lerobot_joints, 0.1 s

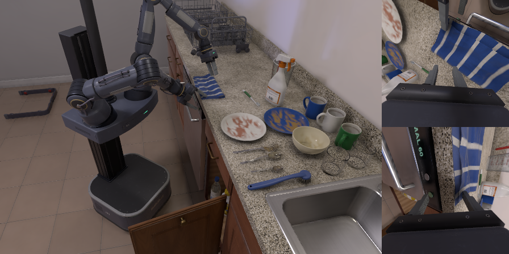R joints -31 76 36 100 43 -54 21, 385 285 765, 59 54 -60, 43 42 80, 85. L joints 55 2 16 113 16 37 9, 396 418 886, 48 -14 -87, -77 40 -49, 36. Torso joints 528. Camera 990 -775 1555, -41 66 -62, 85 53 0
{"right_j1.pos": -31.0, "right_j2.pos": 76.5, "right_j3.pos": 35.9, "right_j4.pos": 100.5, "right_j5.pos": 43.4, "right_j6.pos": -53.9, "right_j7.pos": 21.0, "right_grip.pos": 77, "left_j1.pos": 55.5, "left_j2.pos": 2.3, "left_j3.pos": 16.4, "left_j4.pos": 113.3, "left_j5.pos": 15.8, "left_j6.pos": 36.6, "left_j7.pos": 9.4, "left_grip.pos": 32, "t1.pos": 528.0}

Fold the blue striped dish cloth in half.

{"right_j1.pos": -30.7, "right_j2.pos": 77.8, "right_j3.pos": 35.4, "right_j4.pos": 102.1, "right_j5.pos": 38.8, "right_j6.pos": -56.5, "right_j7.pos": 24.5, "right_grip.pos": 77, "left_j1.pos": 49.2, "left_j2.pos": 6.1, "left_j3.pos": 18.4, "left_j4.pos": 110.4, "left_j5.pos": -0.3, "left_j6.pos": 38.9, "left_j7.pos": 22.7, "left_grip.pos": 32, "t1.pos": 528.0}
